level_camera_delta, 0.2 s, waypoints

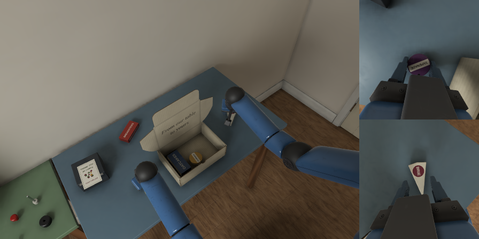R 175 942 753, 7 93 37, 98 0 -19, 58. L -231 977 436, -25 93 28, 73 0 68, 56. Base. Camera 1000, -6 79 61, 100 8 0

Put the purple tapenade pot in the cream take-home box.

R500500500 L500498500500500500496 B500500500
